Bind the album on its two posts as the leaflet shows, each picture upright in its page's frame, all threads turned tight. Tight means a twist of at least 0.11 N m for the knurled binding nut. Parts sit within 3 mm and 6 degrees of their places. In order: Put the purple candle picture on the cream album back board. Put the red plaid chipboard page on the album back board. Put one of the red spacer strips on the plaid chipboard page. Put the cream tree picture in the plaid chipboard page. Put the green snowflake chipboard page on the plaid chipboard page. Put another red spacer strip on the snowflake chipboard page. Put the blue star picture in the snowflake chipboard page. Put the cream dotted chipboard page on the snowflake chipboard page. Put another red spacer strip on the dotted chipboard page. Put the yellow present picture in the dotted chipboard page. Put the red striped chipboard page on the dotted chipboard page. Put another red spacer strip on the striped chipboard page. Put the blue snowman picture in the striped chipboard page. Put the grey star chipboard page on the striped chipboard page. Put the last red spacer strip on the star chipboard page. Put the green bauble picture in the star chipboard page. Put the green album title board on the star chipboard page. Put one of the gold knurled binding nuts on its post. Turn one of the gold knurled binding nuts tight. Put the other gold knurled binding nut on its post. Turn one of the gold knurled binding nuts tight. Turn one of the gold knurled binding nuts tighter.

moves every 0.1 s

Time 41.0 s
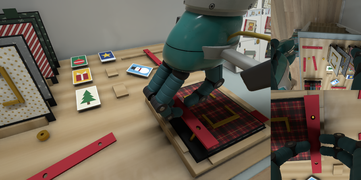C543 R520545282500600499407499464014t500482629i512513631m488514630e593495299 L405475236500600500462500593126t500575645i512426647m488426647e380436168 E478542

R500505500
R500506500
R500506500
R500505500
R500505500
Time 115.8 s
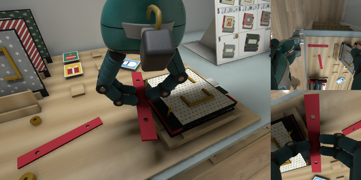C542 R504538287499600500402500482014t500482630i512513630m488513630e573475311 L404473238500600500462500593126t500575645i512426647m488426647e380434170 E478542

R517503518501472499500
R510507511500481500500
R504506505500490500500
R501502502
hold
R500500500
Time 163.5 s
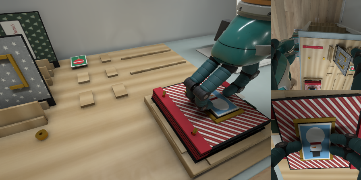C542 R537546293501600499407500463045t500468630i512530631m488530631e610471297 L403473238500600500462500592126t500575645i512426647m488426647e379433170 E478542

R500503500
R500501500
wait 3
Rt500503499i500498500m500498500
R500498500t500501500i500499500m500499500
R500491500t500498502i500501500m500501500
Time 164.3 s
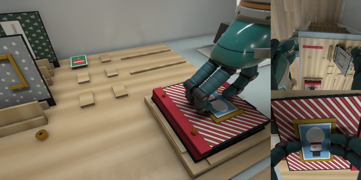C542 R537546293501600499407500463045t500468630i512530631m488530631e610471297 L403473238500600500462500592126t500575645i512426647m488426647e379433170 E478542

R500484500t500497504i500503501m500503501
R500482500t500497505i500506505m500506505
R500485500t500497503
R500491500t500498501
R500497500
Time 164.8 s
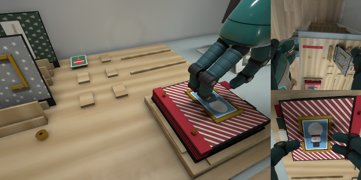C542 R537538293500600499407500463055t500464635i512536636m488536636e611467297 L403473238500600500462500592126t500575645i512426647m488426647e379433170 E478542

hold
hold
Rt500499500
Rt500494504i500505504m500505504
Rt500483510i500517510m500517510
Rt500472511i500528511m500528511
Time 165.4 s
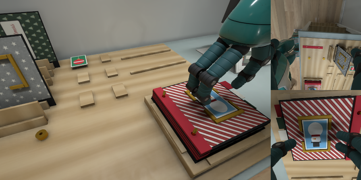C542 R537538293501600499407500463080t500452643i512548643m488548643e611467297 L403473238500600500462500592126t500575645i512426647m488426647e379433170 E478542

Rt500472506i500526507m500526507
Ri500520501m500520501
Rt500489499
Rt500495499i500505499
hold
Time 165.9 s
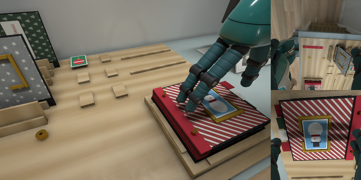C542 R537538293501600499407500463126t500425646i512574646m488573646e611467297 L403473238500600500462500592126t500575645i512426647m488426647e379433170 E478542

R500498500t500504500i500496500m500495500
R499490500500498501500t500512500i500488500m500488500
R497480502501496503500t500512500i500488500m500488500
R490469504501491506500t500510500i500489500m500489500
R482464506501486509500t500507500i500489500m500489500
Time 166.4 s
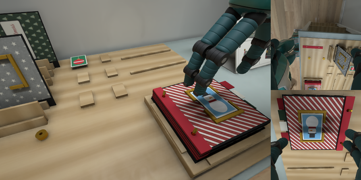C542 R534528294494600500412495453102t500439646i512559647m488558647e612462296 L403473238500600500462500592126t500575645i512426647m488426647e378433170 E478542

R469469510502481511500t500505500i500489500m500489500
R458478513503478513500t500505500i500489500m500489500
R452486514503476515500t500506500i500489500m500489500
R451490514503476516500t500507499i500489500m500488500
R452491514503476515500t500508499i500488500m500488500
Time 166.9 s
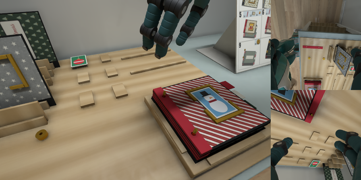C543 R510518301469595497443478421075t500449646i512542647m488541647e605463301 L403473238500600500462500592126t500575645i512426647m488426647e379433170 E478542

R451491514503476515500t500509500i500488500m500488500e476512513
R451491514504477515500t500509500i500488500m500488500
R451491515504477515500t500509500i500488500m500488500
R451492515503476516500t500510500i500488500m500487500
R450493514503476516500t500512500i500487500m500487500
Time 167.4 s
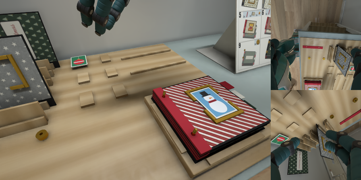C542 R483513310448583482490473404043t500463646i512524647m488523647e590472310 L403473240500600500462500592126t500575645i512426647m488426647e379433172 E478542

R450494512504477515500t500512500i500489500m500494500
R450495510504478514500t500512500i500494500m500494500
R453499507503480513500t500512500i500496500
R459502504503484511500t500506500m500498500
R470504500502489507500t500503499i500496499m500496499
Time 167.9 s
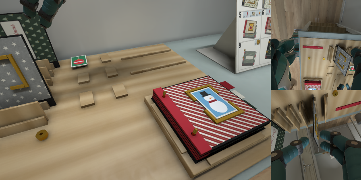C542 R458512313439571465531480407019t500479646i512515647m488516647e566482313 L403473240500600500462500592126t500575645i512426647m488426647e379433172 E478542

R480505498501494504500t500504500i500500499m500499500
R491504498501497502500t500503499i500499499m500498499
R498502499t500505499i500497499m500497499
Rt500501500i500501500m500500499
Rt500503499i500498499m500499499
R499501500t500501501i500502501m500502501
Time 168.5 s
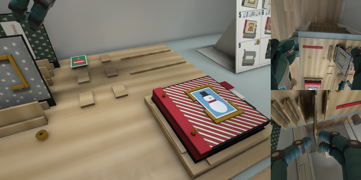C542 R455513312439570463535481408012t500484645i512513646m488513645e561484312 L403473240500600500462500592126t500575645i512426647m488426647e379433172 E478542

R494506498i500502501m500502501
R490512495499500500500e492503500
R488515493
R488514494
R489512494
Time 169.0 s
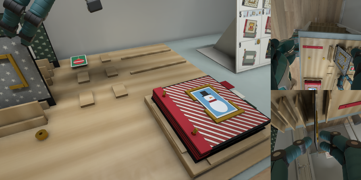C543 R448519308439570462535480408013t500484646i512515647m488514646e556486310 L403473238500600500462500592126t500575645i512426647m488426647e379433170 E478542

R491510494
R495506497
hold
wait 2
Rt500505500i500495500m500495500
hold
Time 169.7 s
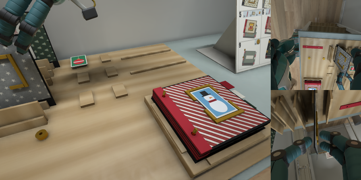C542 R446521307439570462535481408012t500485646i512514647m488514647e554488309 L403473238500600500462500592126t500575645i512426647m488426647e378433170 E478542

Rt500505500i500495500m500495500
Rt500505500i500495500m500495500
Rt500505500i500495500m500495500
Rt500505500i500495500m500495500
R502495501t500507496i500495497m500495497
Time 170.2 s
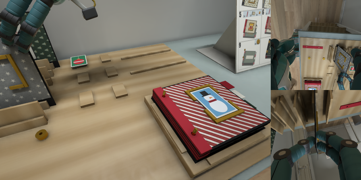C542 R446521307439570462535481408000t500491646i512508647m488508647e554488309 L403473238500600500462500592126t500575645i512426647m488426647e378433170 E478542

R504487504t500515491i500489494m500489494
R514482509t500520487i500485491m500485491
R530485512t500519489i500486493
R544492515t500519489i500485493
R551496515499500500500t500519490m500485493e543496499
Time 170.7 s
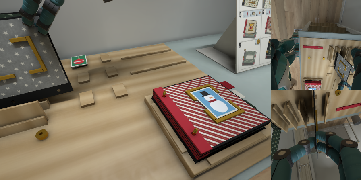C542 R459515312439570462535481408000t500493645i512506646m488507646e565485311 L403473238500600500462500592126t500575645i512426647m488426647e379433170 E478542

R552495516
R551491517
R550485515499501500500
R549479511497503501500
R548477504494506503500e545490486
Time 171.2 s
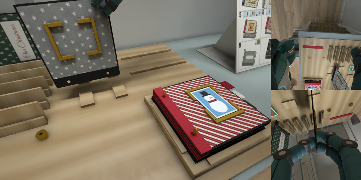C543 R486508320437568462533479408000t500493645i512507646m488507646e588481307 L403473238500600500462500592126t500575645i512426647m488426647e379433170 E478542

R548479495490509506500e551492479
R541483487486512508500e552497473
R531491481484515509500e548502469
R524498478483516510500e544504466
R521501476483515510500e541502463
